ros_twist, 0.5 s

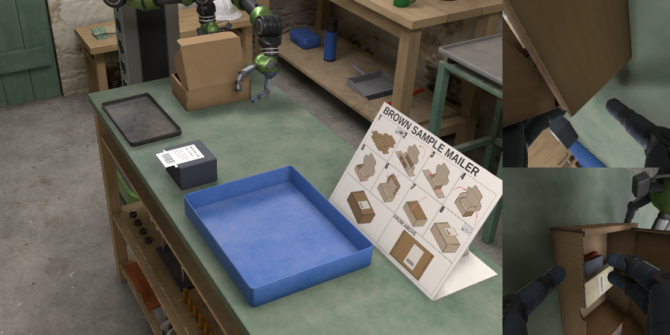R 479 63 939, 69 2 -72, 72 2 70, 46, tips 0 -32 146, 12 31 147, -12 31 147. L 675 66 897, 17 -74 -65, 42 65 -63, 45, tips 0 31 145, 12 -30 147, -12 -30 147. Base. Camera 2447 -839 1878, -75 39 -54, 46 89 0

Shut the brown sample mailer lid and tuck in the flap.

right_twist: {linear: {x: -0.082, y: -0.063, z: 0.073}, angular: {x: 0.06, y: -0.29, z: 0.26}}
right_gripper: {position: 0.046}
right_thumb: {thumb_x: 0.000, thumb_y: 0.000, thumb_z: 0.000}
right_index: {index_x: 0.000, index_y: 0.000, index_z: 0.000}
right_middle: {middle_x: 0.000, middle_y: 0.000, middle_z: 0.000}
left_twist: {linear: {x: 0.012, y: -0.014, z: 0.130}, angular: {x: 0.06, y: 0.29, z: -0.08}}
left_gripper: {position: 0.027}
left_thumb: {thumb_x: 0.000, thumb_y: -0.021, thumb_z: 0.000}
left_index: {index_x: 0.000, index_y: 0.018, index_z: 0.002}
left_middle: {middle_x: 0.000, middle_y: 0.017, middle_z: 0.000}
cmd_vel: {linear: {x: 0.000, y: 0.000}, angular: {z: 0.000}}
